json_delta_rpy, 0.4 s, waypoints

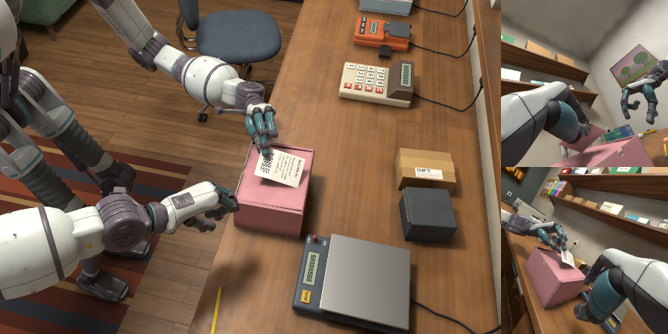R 599 -209 897, 36 34 -87, 64 59 50, 29, tips 22 24 153, 22 92 155, 9 54 93. L 642 -1 911, 42 -84 -34, -30 23 -93, 0, tips 22 -51 152, 25 -67 155, 9 -56 80. Base. Camera 835 -764 1743, -19 63 -75, 96 29 0

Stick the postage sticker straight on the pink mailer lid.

{"right": {"position": {"x": -0.1, "y": 0.0, "z": 0.1}, "rotation": {"roll": -0.1, "pitch": 0.1, "yaw": -0.1}, "thumb": {"thumb_x": -0.1, "thumb_y": 0.1, "thumb_z": 0.0}, "index": {"index_x": -0.1, "index_y": -1.8, "index_z": -0.4}, "middle": {"middle_x": 0.0, "middle_y": -0.2, "middle_z": -0.9}}, "left": {"position": {"x": -4.1, "y": 2.3, "z": -7.0}, "rotation": {"roll": 7.8, "pitch": -0.1, "yaw": 0.5}, "thumb": {"thumb_x": 2.4, "thumb_y": -4.1, "thumb_z": -1.1}, "index": {"index_x": 0.4, "index_y": 4.9, "index_z": -1.3}, "middle": {"middle_x": 0.0, "middle_y": 0.9, "middle_z": 0.5}}, "base": {"forward": 0.0, "left": -0.2, "turn_left": 0.0}}
